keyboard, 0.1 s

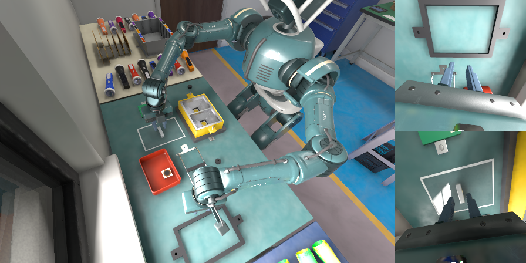R -126 639 497, -1 100 1, 90 0 44, 29. L 45 606 155, 0 100 0, -97 0 -23, 29. Base. Camera 690, 4 80 60, 100 -5 0

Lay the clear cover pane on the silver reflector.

L> f10 s1
